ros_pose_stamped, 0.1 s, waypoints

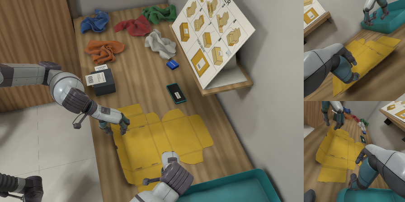R 744 -216 131, 0 0 -100, 31 95 0, 26, tips 24 26 134, 25 91 135, 8 54 93. L 586 53 113, 11 -3 -99, -98 17 -12, 30, tips 21 -33 153, 30 -83 154, 6 -83 154. Base. Camera 549 -699 1239, 16 61 -78, 96 -26 0
right_pose: {position: {x: 0.7439, y: -0.2163, z: 0.1309}, orientation: {x: 0.155, y: 0.988, z: -0.001, w: 0.002}}
right_gripper: {position: 0.0265}
right_thumb: {thumb_x: 0.0244, thumb_y: 0.0257, thumb_z: 0.1336}
right_index: {index_x: 0.0248, index_y: 0.0908, index_z: 0.1348}
right_middle: {middle_x: 0.0084, middle_y: 0.0543, middle_z: 0.0933}
left_pose: {position: {x: 0.5857, y: 0.0527, z: 0.1126}, orientation: {x: -0.641, y: 0.766, z: -0.048, w: 0.035}}
left_gripper: {position: 0.0302}
left_thumb: {thumb_x: 0.0213, thumb_y: -0.0326, thumb_z: 0.1530}
left_index: {index_x: 0.0297, index_y: -0.0833, index_z: 0.1545}
left_middle: {middle_x: 0.0059, middle_y: -0.0832, middle_z: 0.1544}
base: {forward: 0.0000, left: 0.0000, turn_left: 0.000}

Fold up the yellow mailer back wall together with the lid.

right_pose: {position: {x: 0.7623, y: -0.2239, z: 0.1299}, orientation: {x: 0.096, y: 0.995, z: 0.000, w: 0.002}}
right_gripper: {position: 0.0263}
right_thumb: {thumb_x: 0.0250, thumb_y: 0.0271, thumb_z: 0.1326}
right_index: {index_x: 0.0248, index_y: 0.0907, index_z: 0.1356}
right_middle: {middle_x: 0.0084, middle_y: 0.0545, middle_z: 0.0936}
left_pose: {position: {x: 0.5708, y: 0.0520, z: 0.0834}, orientation: {x: -0.714, y: 0.696, z: -0.053, w: 0.056}}
left_gripper: {position: 0.0297}
left_thumb: {thumb_x: 0.0214, thumb_y: -0.0322, thumb_z: 0.1537}
left_index: {index_x: 0.0297, index_y: -0.0837, index_z: 0.1548}
left_middle: {middle_x: 0.0059, middle_y: -0.0837, middle_z: 0.1546}
base: {forward: -0.0001, left: 0.0007, turn_left: 0.000}
